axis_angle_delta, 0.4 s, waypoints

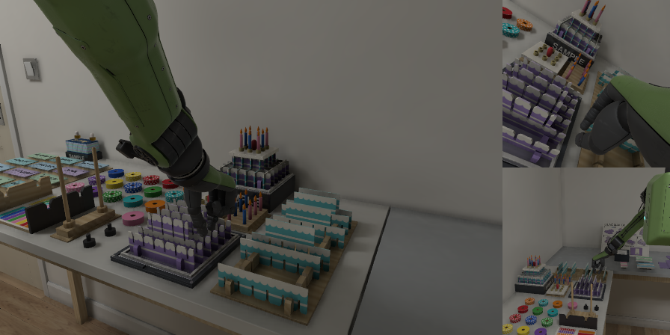R 325 -440 87, 5 5 -100, 99 -15 5, 0, tips 15 36 124, 16 58 126, 6 43 74, -10 40 66. Base. Camera -161 -729 367, 88 37 -29, 39 -92 0

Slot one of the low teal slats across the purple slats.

position: -2.8 -8.3 -1.8; rotation: 0.72 0.61 0.34 2.6; gripper: 0.0; thumb: 0.0 0.1 0.0; index: 0.0 0.0 0.0; middle: 0.0 0.0 0.0; ring: 0.0 0.0 0.0
base: 0.0 0.0 0.0
